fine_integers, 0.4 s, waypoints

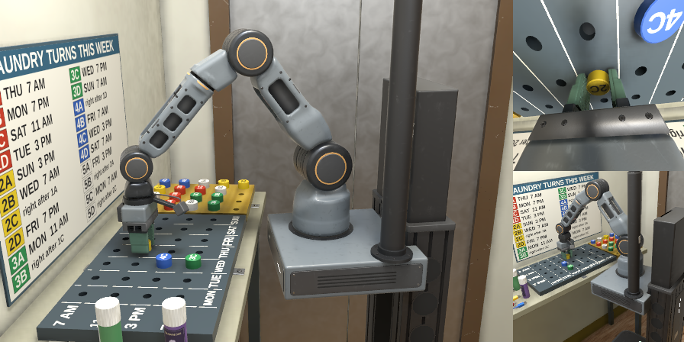R 484 62 41, 0 0 -100, 19 98 0, 32. Base. Camera 328 1158 540, -9 -95 -29, -99 10 -2
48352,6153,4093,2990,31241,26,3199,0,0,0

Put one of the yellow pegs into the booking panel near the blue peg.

48365,6180,3353,2990,31243,18,4199,3,0,0
